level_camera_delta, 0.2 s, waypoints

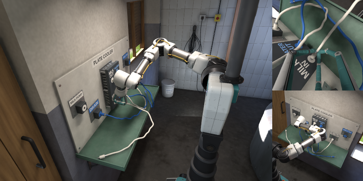R -134 665 972, -12 89 45, -25 41 -87, 3, tips 0 -12 198, 3 5 198, -1 6 194. Base. Camera 782, -2 50 86, 100 4 0

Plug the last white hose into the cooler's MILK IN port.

R490498502499499499565t500541479i452469463m536473474 B500500500
